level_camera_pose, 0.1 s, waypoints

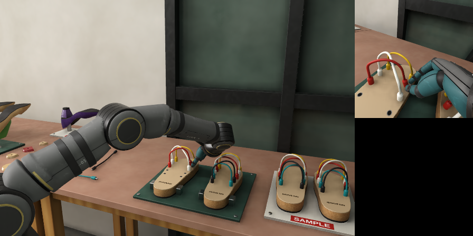R 56 400 912, -51 83 23, 37 -3 93, 0, tips 13 32 104, 13 50 106, 6 37 61. Base. Camera 454, 0 26 97, 100 1 0
R514600478449583523537497593000t500500500i500500500m500500500 B500500500

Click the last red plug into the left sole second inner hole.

R514600478449583523537496593010t500490501i500502500 B501500500
